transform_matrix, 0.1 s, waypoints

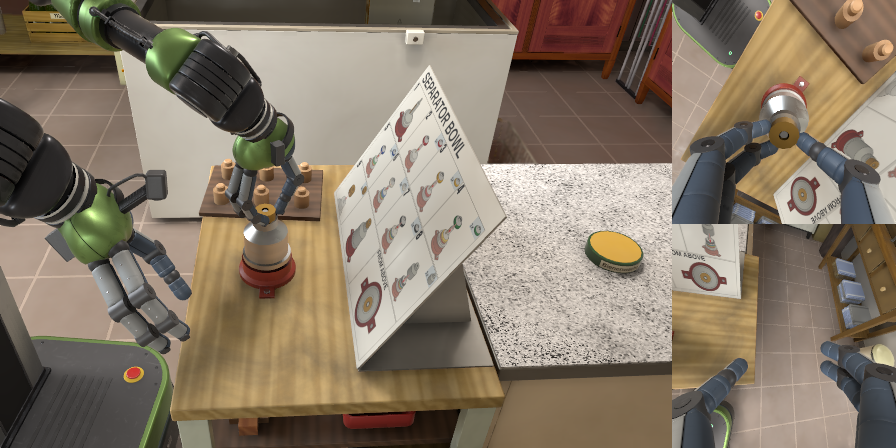R 476 -333 207, 59 -17 -79, 16 -93 32, 79, tips 0 -49 145, 12 48 147, -12 47 147. L 528 -47 125, 0 0 -100, 77 64 0, 21, tips 0 21 144, 12 -22 146, -12 -13 145. Base. Camera 647 -743 651, -2 79 -61, 100 6 4
right matrix: 0.790 0.162 0.592 0.476 0.317 -0.933 -0.169 -0.333 0.525 0.321 -0.788 0.207; gripper: 0.079; thumb: 0.000 -0.049 0.145; index: 0.012 0.048 0.147; middle: -0.012 0.047 0.147
left matrix: -0.636 0.771 0.005 0.528 0.771 0.636 -0.001 -0.047 -0.004 0.003 -1.000 0.125; gripper: 0.021; thumb: 0.000 0.021 0.144; index: 0.012 -0.022 0.146; middle: -0.012 -0.013 0.145
base: 0.000 0.000 0.000

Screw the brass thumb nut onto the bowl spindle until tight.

right matrix: 0.792 0.163 0.588 0.476 0.316 -0.934 -0.166 -0.333 0.522 0.317 -0.792 0.207; gripper: 0.080
left matrix: -0.729 0.684 0.005 0.525 0.684 0.729 0.004 -0.043 -0.001 0.006 -1.000 0.124; gripper: 0.022; thumb: 0.000 0.022 0.144; index: 0.012 -0.024 0.146; middle: -0.012 -0.014 0.145
